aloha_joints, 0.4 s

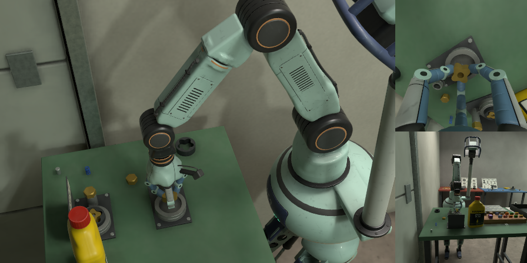R joints 1 15 121 1 40 -29, 376 -8 65, -6 1 -100, 89 46 -5, 29, tips 0 -23 146, 21 13 147, -18 10 145. Torso joints 291. Base. Camera 507 820 1172, -17 -67 -72, -97 25 -1
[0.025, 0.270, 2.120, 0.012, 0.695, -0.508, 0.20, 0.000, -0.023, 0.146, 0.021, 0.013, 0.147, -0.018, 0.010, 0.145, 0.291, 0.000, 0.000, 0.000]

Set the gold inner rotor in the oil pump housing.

[0.040, 0.295, 2.118, 0.058, 0.683, -0.539, 0.10, 0.000, -0.010, 0.140, 0.004, -0.001, 0.137, -0.005, 0.005, 0.140, 0.291, 0.000, 0.000, 0.000]
